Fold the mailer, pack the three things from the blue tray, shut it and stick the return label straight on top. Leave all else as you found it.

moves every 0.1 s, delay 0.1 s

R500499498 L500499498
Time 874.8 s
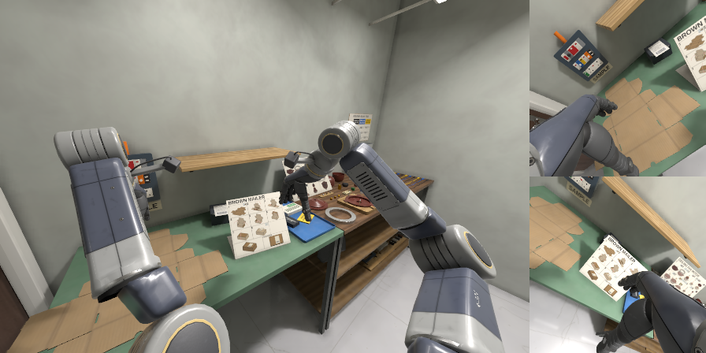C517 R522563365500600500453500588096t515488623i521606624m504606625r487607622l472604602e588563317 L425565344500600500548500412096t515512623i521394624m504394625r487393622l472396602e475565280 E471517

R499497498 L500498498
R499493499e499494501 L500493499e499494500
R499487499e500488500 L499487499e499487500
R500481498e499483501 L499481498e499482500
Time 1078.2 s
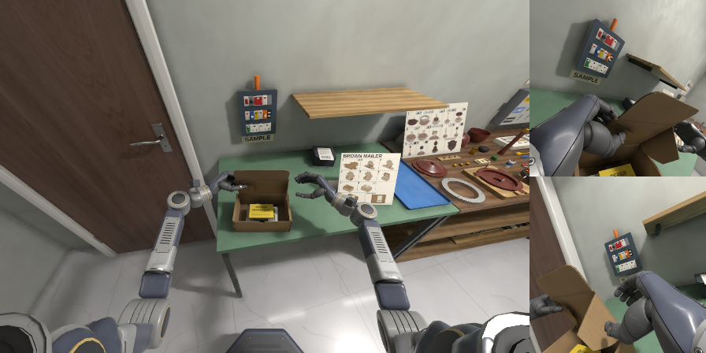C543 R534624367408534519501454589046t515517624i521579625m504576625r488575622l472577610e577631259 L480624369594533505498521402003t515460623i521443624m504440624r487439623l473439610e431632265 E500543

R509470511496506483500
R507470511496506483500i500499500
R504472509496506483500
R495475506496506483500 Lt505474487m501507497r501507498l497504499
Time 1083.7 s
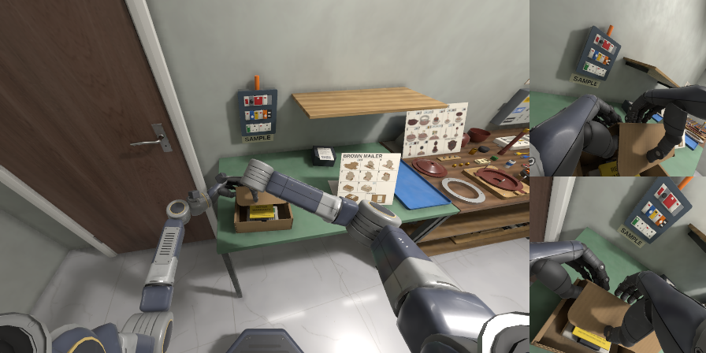C543 R491627360500600507500493600053t513511624i521580625m504579625r488580621l473582610e564596306 L481627363594533510499531405004t514461623i521443624m505440625r487437622l472437610e434635258 E500543

R501518489513500500500t502507500i500499500m501499500r500494500l500495500 L501516486514499499500m499504499
R501517489516500500500t502510500i500497500m501497500 L501517487514500499500
R500516490517500500500r500498500 L500517489514499499500
R500515492516500500500t502510500m500497500 L500516491512499499500t507478490i499502499
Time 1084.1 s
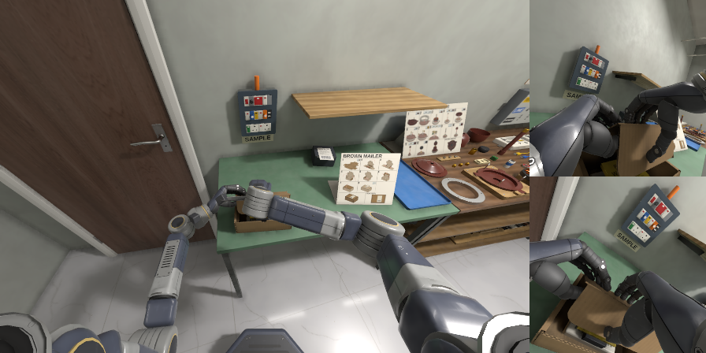C543 R492633356500597524500476597054t513510624i521579625m504580625r487578622l473578610e568602302 L481632358594529518499555416005t514462623i521444624m504440625r487437622l473437610e438637252 E500543

R500513492514500500500 L500516493510499499500
R499512491513500500500t502509500e503510492 L499516494509499499500
R502508490508500501500t501504500i500499500m500499500e504506494 L499513496506499499500i500501500l495506499
R506504488501500501500t500499500i500499500m500499500 Lt506479491l496505499
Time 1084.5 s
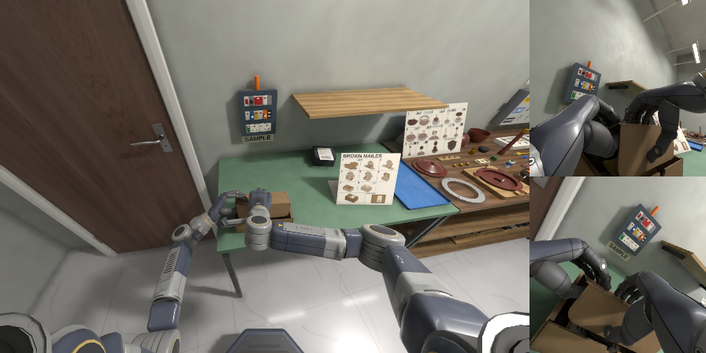C543 R492638353501591542499458591053t513511624i521579625m504580626r487578622l473577610e570608297 L481636356594525523499570428005t514462623i520444624m504440625r487437622l473437610e440637251 E500543

R507501490495501500500t499497500i500501500m500501500r500501500l500502500 L497505502t503490496m500502499r500502499l500502500
R504500493492501499500t499496500i500501500m500501500r500502500l500503500 L495503505t500499500i500500499m500499500r500500501l500501500
R502500496492500499500i500501500r500502500l500504500 L492503507t500501500i500498500m500498500r500498500l499499500
Rm500499499 L490502506498500499500t499499499i500499500m500499500r500500499l498497500
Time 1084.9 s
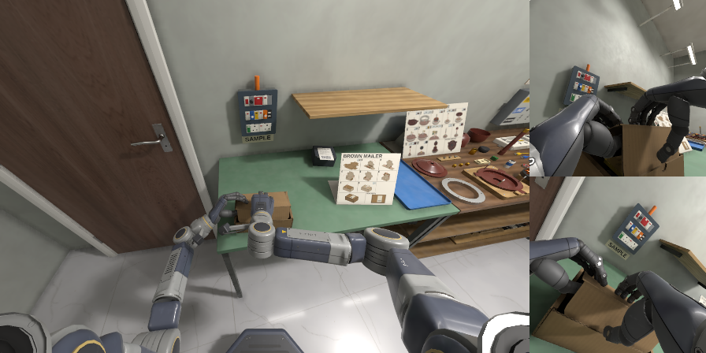C543 R494639349500591541500459591059t513510624i521583625m504584626r488581622l473579610e572608296 L481638355594524525499573432007t515464624i520444624m504440625r487437623l476436610e440637252 E500543

Rl500501500 L487501503t499499499i500498500m500498500r500499499l499499500
Rm500497499 L483501502i500498500r500499500l498499500
Ri499498500 L479499502t500509500i500490501m500492500r500491500l499492499
L475498502t501507500i500493501m500496500r500496500l499496499
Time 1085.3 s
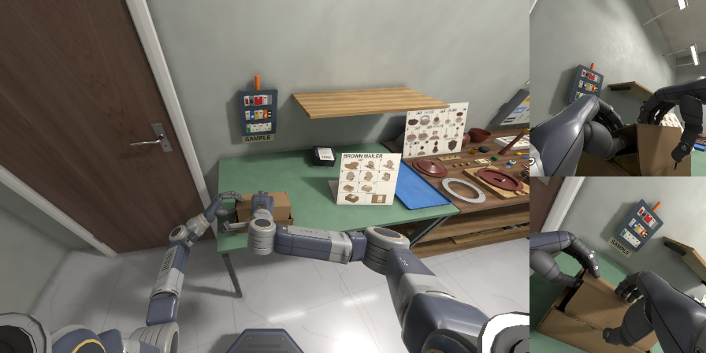C543 R494638348500592538499462592062t513508624i521584625m504585625r488582622l473581610e572608296 L476639357594524524500572431011t514466624i520443624m504439625r487435622l474434610e438636254 E500543

Ri499497500m500497500 L479496502503500504500t501512500i500490501m500492500r500493499l500493499
Rm500496500 L488494501507501510500t501507500r500498499l499496500
L494491501509502514500t500504500i501495500l499497500
L495490500510502516500e489496506
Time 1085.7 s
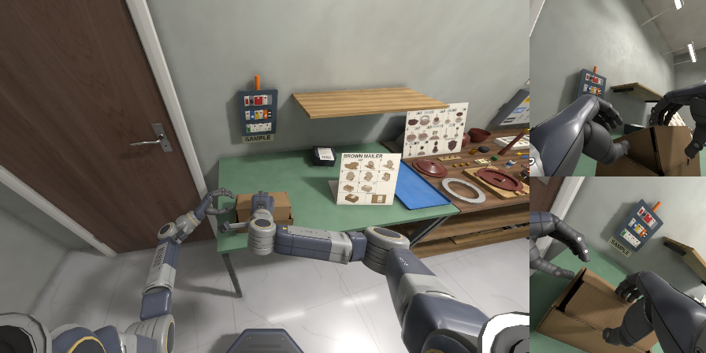C543 R494638348500592538500462592062t513508624i520583625m504585625r488582622l473581610e573608296 L467638358592529525495575434031t515477624i520431625m504430625r487428622l473426609e436635257 E500543

Rm500496500 L497493500508501512500
Ri500497500m500495500 L499497499
hold
hold
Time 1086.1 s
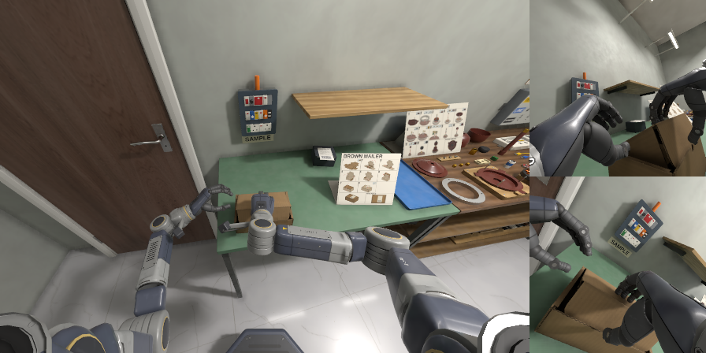C543 R494638348500592538500462592061t513508624i520583625m504584625r488582622l473581610e573608296 L465635359587540527481580443034t515478624i521429625m504429625r487428621l472426609e433634258 E500543

Ri500497499
hold
hold
Ri500499500m499497499 L502499499
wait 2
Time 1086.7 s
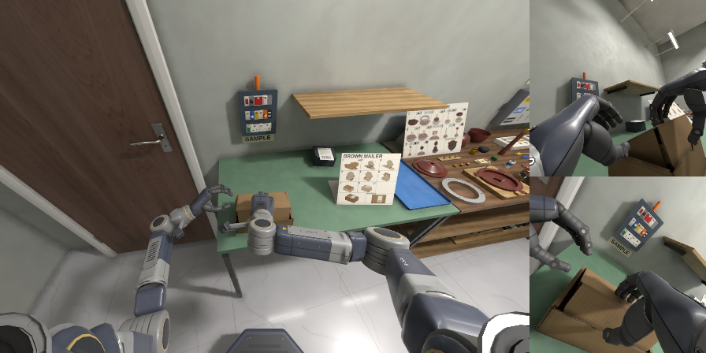C543 R494639348501593538500462593059t513508624i520581624m504583626r488582622l473581610e572608296 L465635359587540527481580443034t515478624i521429625m504429625r487428621l472426609e433635258 E500543

hold
R503505497500496500500t500499500i500501501m500498500r500501500l500501500 L498498497504501507500
R506510495500493500500 L495496496508501513500
R506511495m501499500 L495494495510501515500
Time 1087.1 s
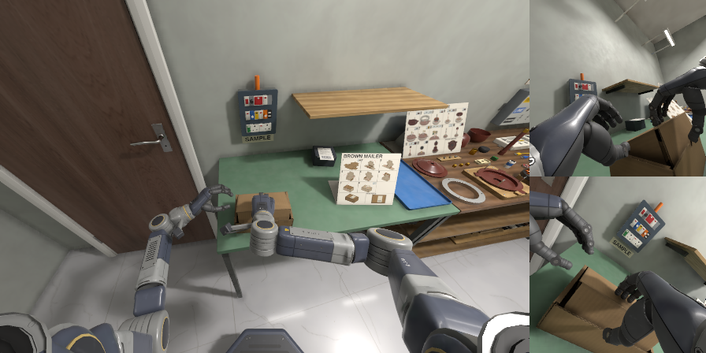C543 R495640348499593538496462592060t513507624i520582625m504583625r488582622l473581610e574608295 L464635358585545529475581446034t515478624i521429625m504429625r487428621l472426609e433634258 E500543

R503511495i500501500 L495494495510501515500
R501511496m500499500 L494495495510500514500
R501510497 L494495495509500514500
R501509497m500499500 L495495494509501515500
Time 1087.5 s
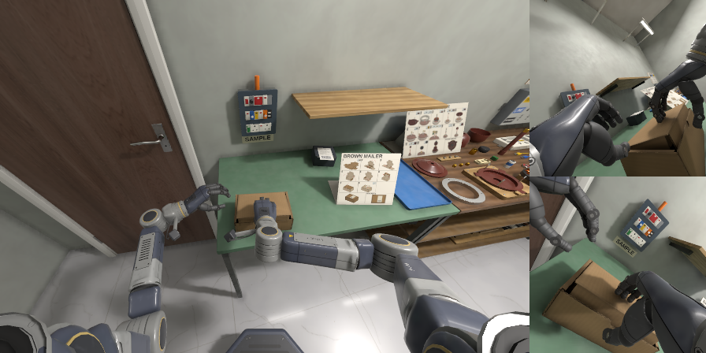C543 R496645346498592538494462592062t513507624i520583625m504583625r488583622l473582610e577610292 L461634357573558536457580459034t515478624i521429625m504429625r487428621l472426609e431634258 E500543

R501509497e501501499 L495495494510501515500
R501507498e501499500 L495495494510501515500
R501505499 L495496494509501515500
R500504499 L495496495509501515500
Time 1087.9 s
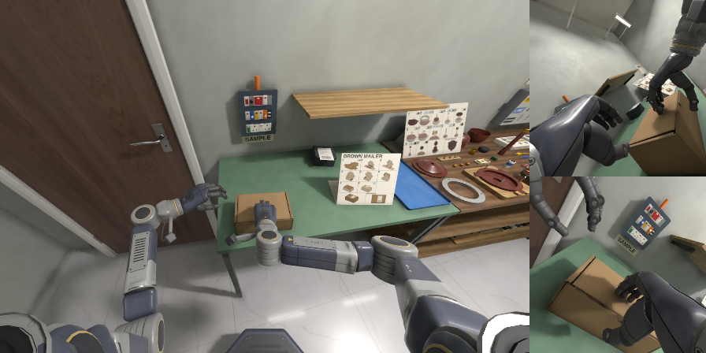C543 R496648345498593538494462592062t513507624i520583625m505584625r488583622l473582610e577611291 L458632355560567544439574471034t515478624i521429625m504429625r487428621l472426609e430635256 E500543

R500504499 L495496495509501514500
L495495494509501514500
L495496494509501515500
L495496495510501515500
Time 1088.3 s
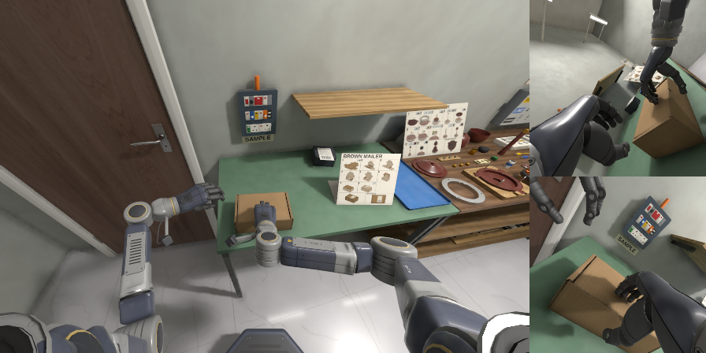C543 R496649346498592538494462592062t513507624i520583625m504585625r488583622l473582610e577611291 L455631353545572553424562481034t515478624i521429625m504429625r487428621l472426609e430635255 E500543

L495496495510500514500
Rm500498501 L496497494509500514500
L496497495508501514500
L497498497505501509500
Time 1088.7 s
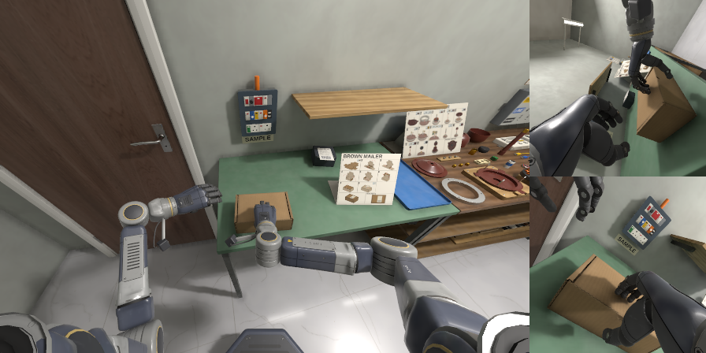C543 R496649346498592538494462592062t513507624i520583625m504585625r488583622l473582610e577611291 L452630352529572563412546489034t515478624i521429625m504429625r487428621l472426609e431635253 E500543

L499499499502500503500
hold
hold
R502484497 L489498497498496494500t500498500i500502500m500502500r500502500l500502500
R505467496499499500500e507490506 L477496496496491489500t501496500i500501500m500501500
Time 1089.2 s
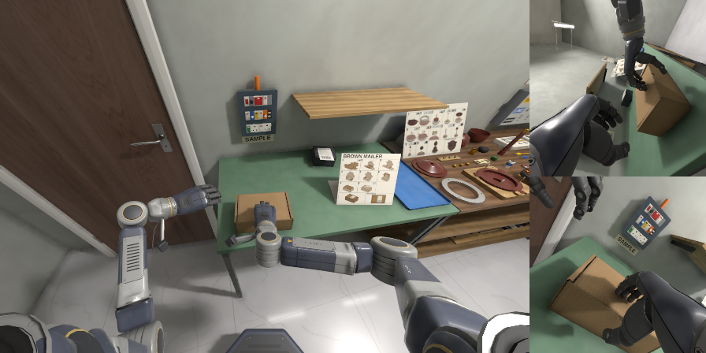C543 R496649346498592538494462592062t513507624i520583625m504584626r488583622l473582610e577611291 L451629351526571566409541491034t515478624i521429625m504429625r487428621l472426609e431635253 E500543

R518462499499496500500t500501500i500502500m500501500r500503500l500504500e523483503 L473495495496489487500t500498500m500502500
R531467502498492499500t501501500m500502500l500505500e539480495 L473496495496489487500t500497500l500501500
R541472505497490499500l500505500e548477486 L474496495495490487500t500501500i500499500m500499500
R545475507497490499500m500502499e550473481 L474495495495490487500t500497500i500501500m500501500
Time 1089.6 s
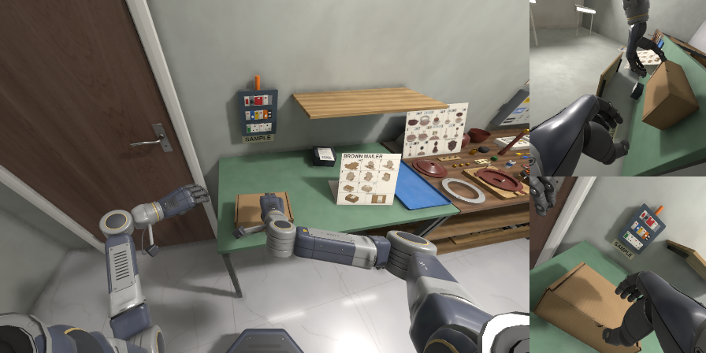C543 R501637345497593537490463592062t513507624i520584625m504583626r488584622l473584610e587605291 L442628350528570565419554477030t515475624i521430625m504430625r487430621l472427609e433636250 E500543

R546477507497490499500t501501500e549469476 L474496495495489487500t500501500i500501500m500500501
R545478505497490499500l500501500e546465472 L473497495495489487500m500501500
R546479500497489499500l499502499 L473496496496489487500
R547481495497489499500 L473496496496489487500
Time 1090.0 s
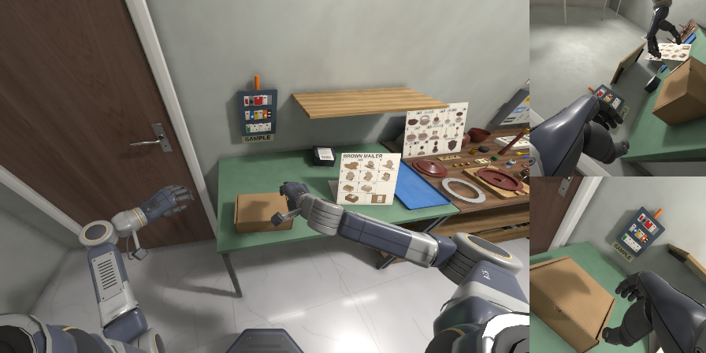C543 R520626348493595532475468591063t514508624i520585625m504585625r488585622l473588610e607592281 L430626348532569565436566461029t515474624i521431625m504431626r487430621l472428609e433636248 E500543

R546483488497490499500 L473496495495489487500
R545486484497490498500l500502499 L473496495495489487500
R544489482496489498500l500502499e522442456 L474496495496490488500
R544489481496490499500l500502499e514449455 L474496496496490488500e499501500
